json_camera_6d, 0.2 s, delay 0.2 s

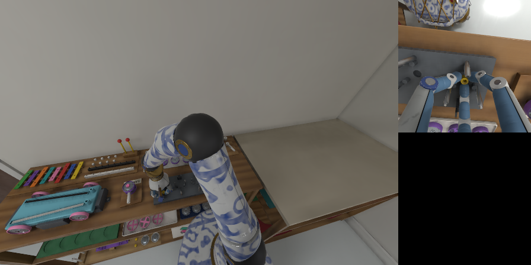R -183 301 676, 1 76 65, -98 -12 15, 14, tips 0 -15 147, 13 8 147, -13 7 147. Base. Camera 1485, 0 -75 -66
{"arm": {"position": [-0.183, 0.301, 0.676], "rotation": [-0.191, 0.640, -0.744, -0.982, -0.120, 0.149], "gripper": 0.014, "thumb": [0.000, -0.015, 0.147], "index": [0.013, 0.008, 0.147], "middle": [-0.013, 0.007, 0.147]}, "base": [0.000, 0.000, 0.000]}

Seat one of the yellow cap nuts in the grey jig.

{"arm": {"position": [-0.183, 0.302, 0.676], "rotation": [-0.191, 0.640, -0.744, -0.982, -0.120, 0.149], "gripper": 0.050, "thumb": [0.000, -0.034, 0.147], "index": [0.030, 0.017, 0.147], "middle": [-0.031, 0.018, 0.146]}, "base": [0.000, 0.000, 0.000]}
